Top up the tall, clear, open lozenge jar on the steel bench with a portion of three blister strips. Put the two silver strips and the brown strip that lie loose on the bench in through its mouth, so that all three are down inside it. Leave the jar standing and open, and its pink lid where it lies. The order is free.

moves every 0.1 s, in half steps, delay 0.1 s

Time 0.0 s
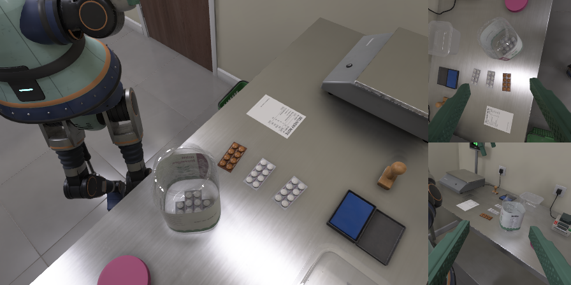C556 R361563343595528490491495401080e276608329 L476555347512591459413530540080e479546426

hold
L510524502499500503500
L526562503499498507497
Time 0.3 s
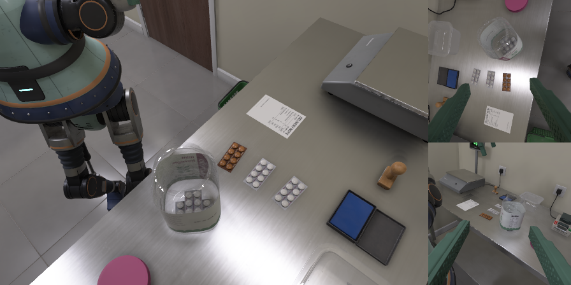C556 R361563343595528490491495401080e276608329 L476555347512591459413530540080e479546426

L538590501500498509500e542572517
L538596501500500509500e529566526
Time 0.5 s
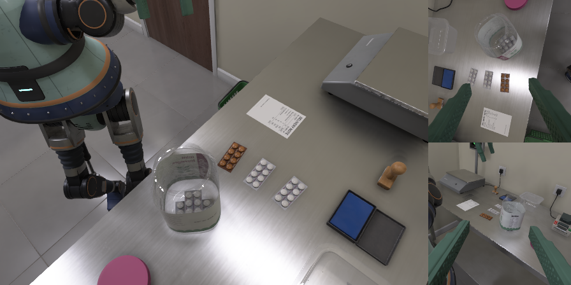C556 R361563343595528490491495401080e276608329 L480564348509591459412527539077e484552427

L535596503498500510500e520566530
L535598503498498510497e515568530
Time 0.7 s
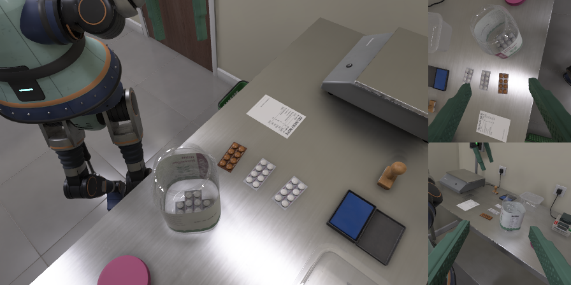C556 R361563343595528490491495401080e276608329 L484575348506591459411524539077e487559430

L537598502500498509500e508560530
L534598501501498511500e496542533
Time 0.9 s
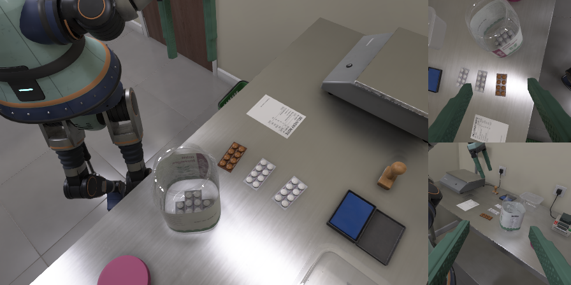C556 R361563343595528490491495401080e276608329 L488586348503591458410521538074e489567433

L533598504501498511500
L533600504500498509496
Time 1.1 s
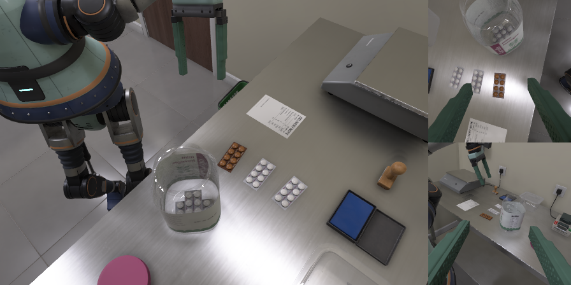C556 R361563343595528490491495401080e276608329 L492597348499591458409517538074e489572436

L532600502500498509500
L532600502500498509500
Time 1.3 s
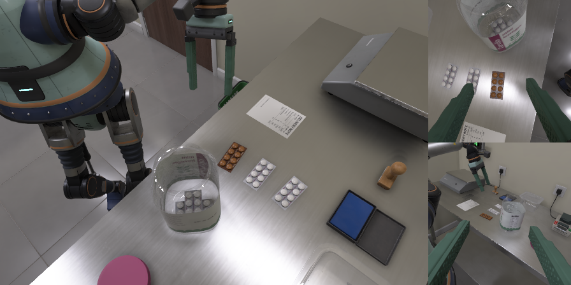C556 R361563343595528490491495401080e276608329 L495608348496590458408514537070e487575440

L530600503498498510500
L530598501498498510497
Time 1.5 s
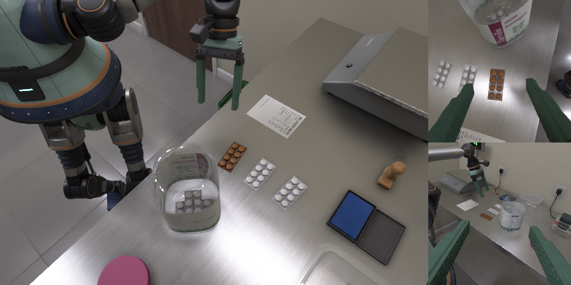C556 R361563343595528490491495401080e276608329 L499619348493590457408510537070e487577442

L528600502500498509500
L527602500500498509500
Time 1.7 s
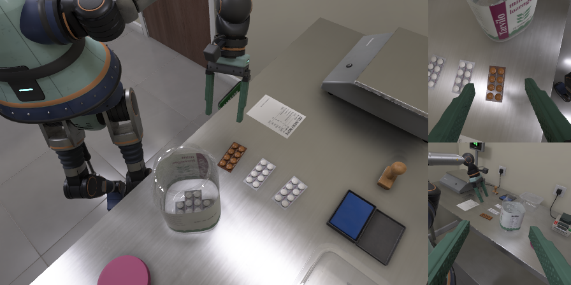C556 R361563343595528490491495401080e276608329 L502630348490590457407507536067e486578443

L525598501500498509500e513522487
L523594502500498509500
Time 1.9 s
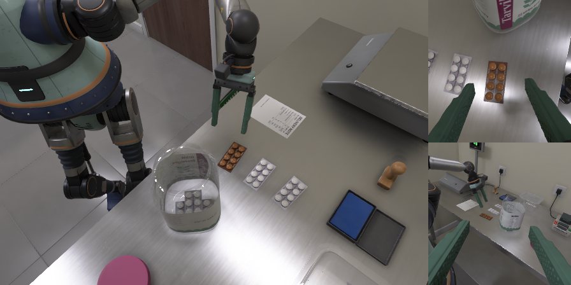C556 R361563343595528490491495401080e276608329 L505641349486589457407503536067e487580441

L516568501498500505500
L505526502
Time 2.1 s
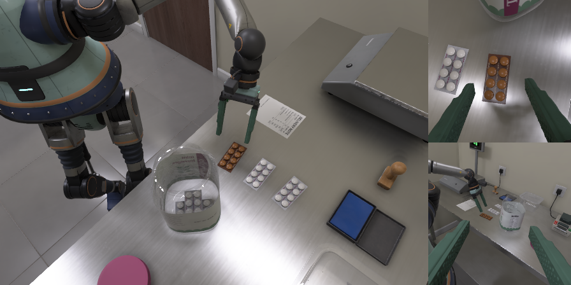C556 R361563343595528490491495401080e276608329 L507651349484589457407500536067e489582439

L501502502
hold
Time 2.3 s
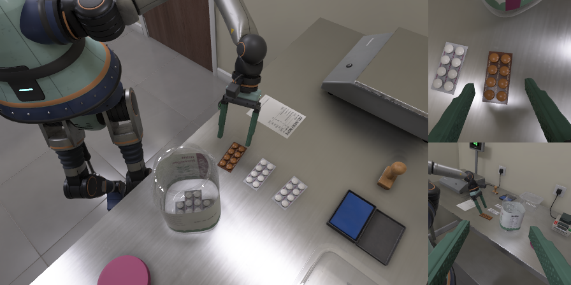C556 R361563343595528490491495401080e276608329 L507653349483588456407500536067e490583439

hold
L501512497
L505530493501498502500
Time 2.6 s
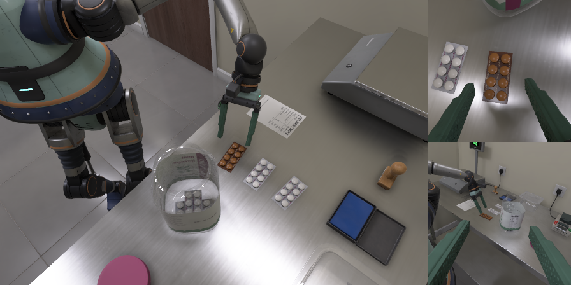C556 R361563343595528490491495401080e276608329 L508653349484588456407501536067e490583439

L507540492
L506538495
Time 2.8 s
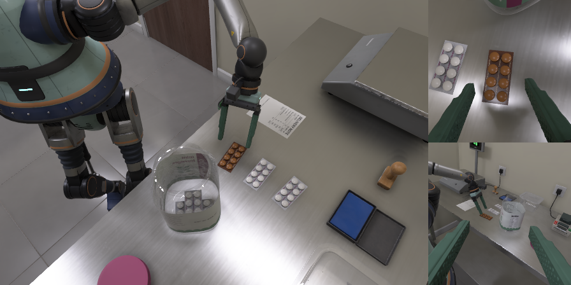C556 R361563343595528490491495401080e276608329 L508656348483588456406500535067e491583437

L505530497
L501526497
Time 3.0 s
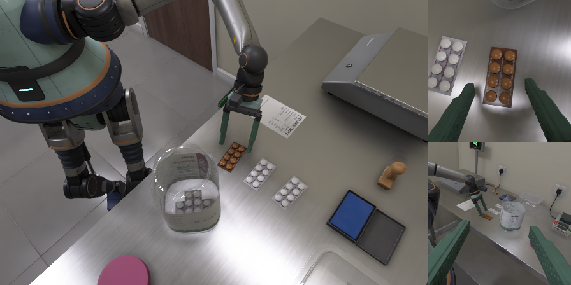C556 R361563343595528490491495401080e276608329 L509660348483588456406499535067e492584436

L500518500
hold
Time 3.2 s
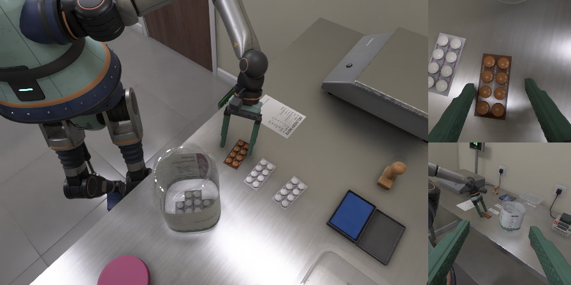C556 R361563343595528490491495401080e276608329 L509663347483588456406500535067e492584435

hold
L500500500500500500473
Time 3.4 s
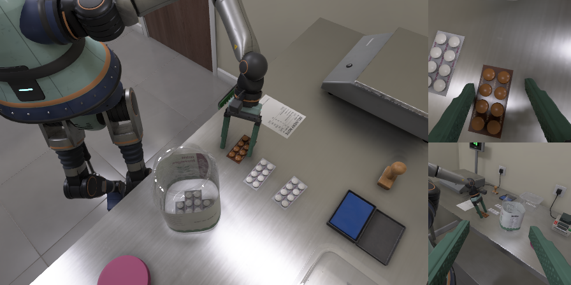C556 R361563343595528490491495401080e276608329 L509664348483588456406500535067e492585434

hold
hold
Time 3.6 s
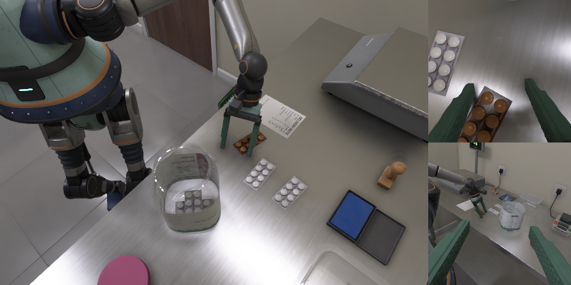C556 R361563343595528490491495401080e276608329 L509664348483588456406500535067e492585434

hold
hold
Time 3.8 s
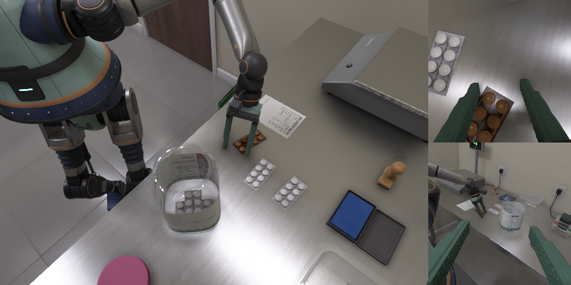C556 R361563343595528490491495401080e276608329 L509664348483588456406500535049e492585434

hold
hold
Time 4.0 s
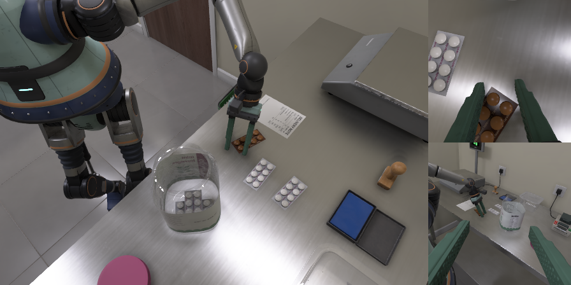C556 R361563343595528490491495401080e276608329 L509664348483588456406500535040e492585434

hold
L500492500
L500482500500500500513
L501476502
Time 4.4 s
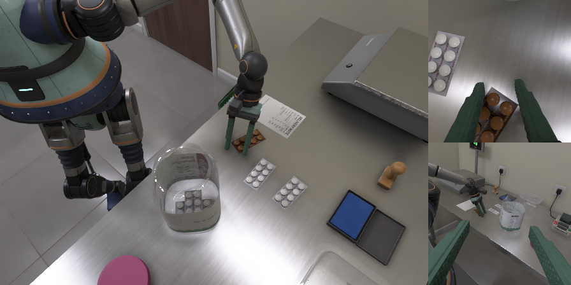C556 R361563343595528490491495401080e276608329 L509663347483588456406500535040e492584435

L502472504500500500524
L502472504e492502515
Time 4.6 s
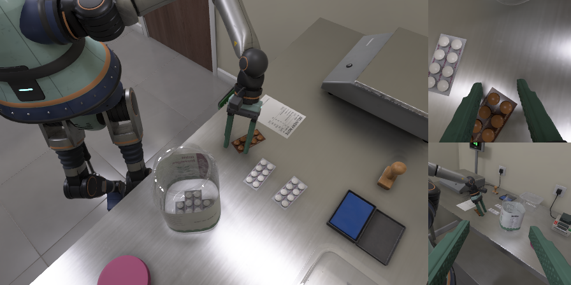C556 R361563343595528490491495401080e276608329 L509661348483588456406500535051e492584435

L502474504
L501484502
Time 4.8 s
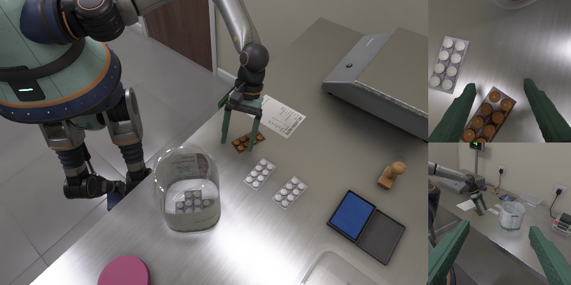C556 R361563343595528490491495401080e276608329 L509658348483588456406500535065e491584437

hold
hold
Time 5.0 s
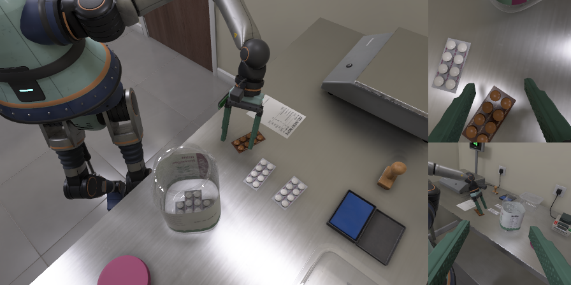C556 R361563343595528490491495401080e276608329 L509656348483588456406500535065e491584437

hold
L519504515500500500507
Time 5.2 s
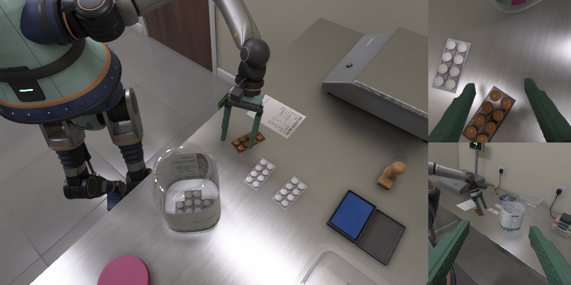C556 R361563343595528490491495401080e276608329 L509656348483588456406500535065e491584437

L537508531500500500513
L547512537
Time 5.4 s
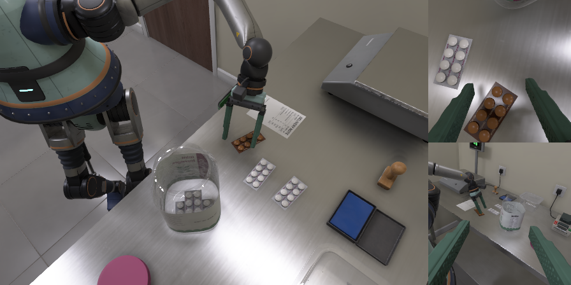C556 R361563343595528490491495401080e276608329 L512656351483588456406500535073e491584438

L544512534
L533518526
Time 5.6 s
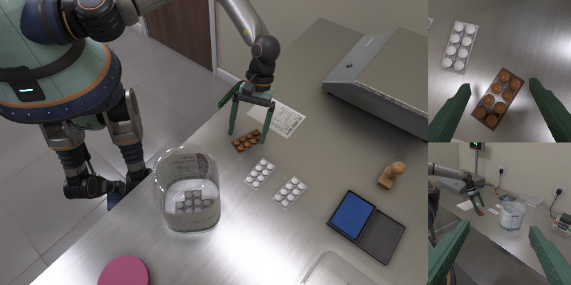C556 R361563343595528490491495401080e276608329 L517658355483588456406499535078e490585438

L521524516
L510528506
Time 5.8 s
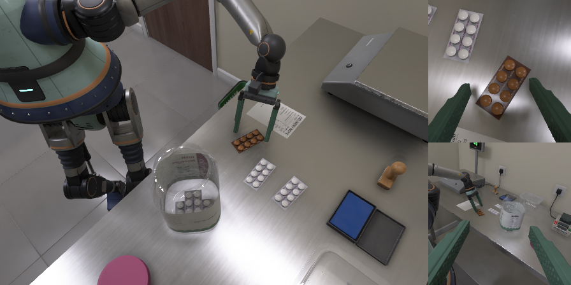C556 R361563343595528490491495401080e276608329 L520660357483588456406499535078e490585439

L503528501
L500518500
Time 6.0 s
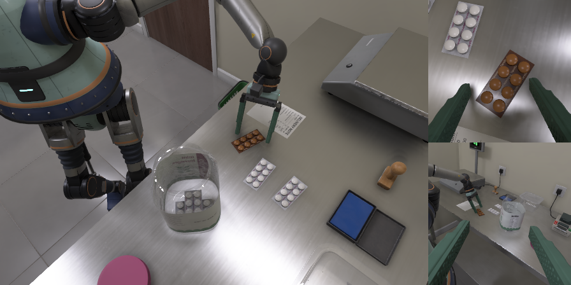C556 R361563343595528490491495401080e276608329 L521663358483588456406499535078e491586438

hold
hold
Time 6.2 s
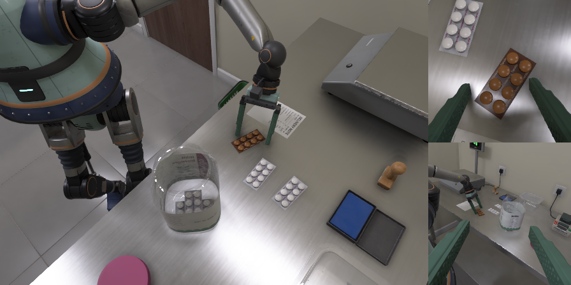C556 R361563343595528490491495401080e276608329 L521664358483588456406500535079e491586437

L500500500500500500461
hold
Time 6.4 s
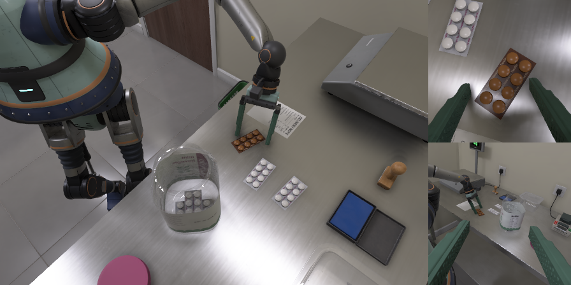C556 R361563343595528490491495401080e276608329 L521664358483588456406500535079e491586437

hold
hold
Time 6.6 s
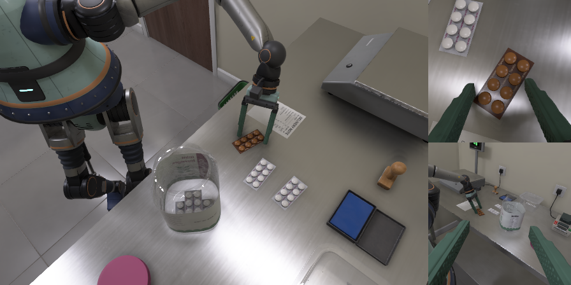C556 R361563343595528490491495401080e276608329 L521664358483588456406500535062e491586437

hold
hold
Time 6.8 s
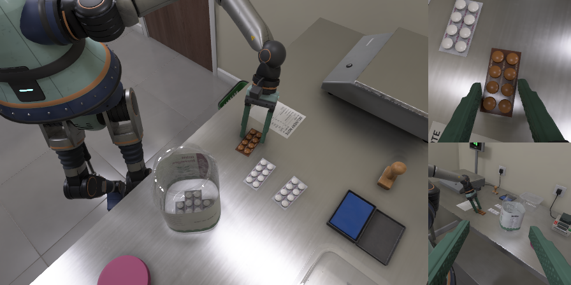C556 R361563343595528490491495401080e276608329 L521664358483588456406500535044e491586437

hold
hold
L495462494504514491490
